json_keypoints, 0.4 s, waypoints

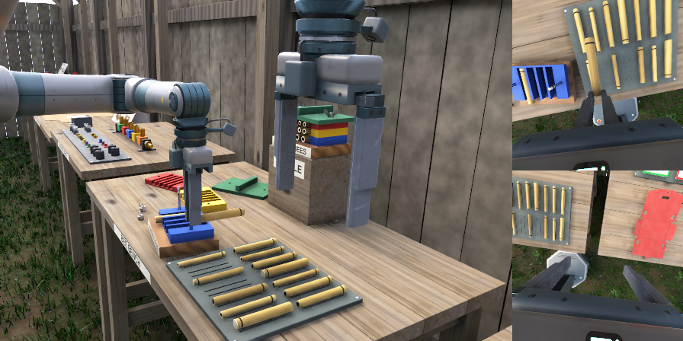R 482 -362 321, 0 0 -100, 0 -100 0, 128. L 509 96 124, 0 0 -100, -6 -100 0, 18. Base. Camera 159 -754 495, 49 82 -28, 86 -51 2
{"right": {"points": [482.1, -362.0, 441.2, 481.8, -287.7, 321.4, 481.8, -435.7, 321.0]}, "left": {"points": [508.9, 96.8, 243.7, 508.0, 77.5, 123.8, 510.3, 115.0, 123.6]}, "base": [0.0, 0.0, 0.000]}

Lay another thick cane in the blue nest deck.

{"right": {"points": [481.7, -361.8, 441.4, 481.6, -287.6, 321.5, 481.7, -435.6, 321.3]}, "left": {"points": [495.4, 245.8, 267.4, 492.9, 230.9, 147.4, 497.4, 260.3, 147.3]}, "base": [0.1, 0.0, 0.000]}
